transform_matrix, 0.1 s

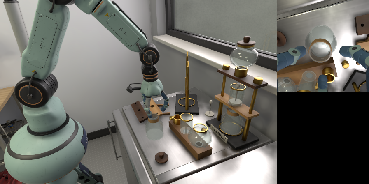R 418 -111 140, 0 -1 -100, 69 72 -1, 65, tips 0 -41 147, 35 20 147, -35 20 147. Base. Camera 197 -715 589, 23 85 -48, 94 -32 -11
matrix: -0.723 0.691 -0.002 0.418 0.691 0.723 -0.007 -0.111 -0.003 -0.006 -1.000 0.140; gripper: 0.065; thumb: 0.000 -0.041 0.147; index: 0.035 0.020 0.147; middle: -0.035 0.020 0.147
base: 0.000 0.000 0.000

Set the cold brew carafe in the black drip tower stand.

matrix: -0.723 0.691 -0.003 0.413 0.691 0.723 -0.006 -0.114 -0.002 -0.006 -1.000 0.122; gripper: 0.066; thumb: 0.000 -0.041 0.146
